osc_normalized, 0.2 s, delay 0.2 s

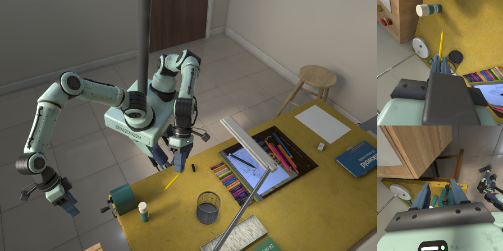R -13 -669 130, 40 -3 -92, -76 55 -35, 50. L 283 -412 210, 17 -55 -82, 17 84 -52, 7. Camera 512 -897 1015, -26 63 -73, 91 40 2

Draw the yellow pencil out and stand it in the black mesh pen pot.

[0.000, 0.000, 0.000, 0.000, 0.000, 0.000, -0.07, 0.088, 0.013, 0.028, 0.038, -0.195, -0.087, 1.00]
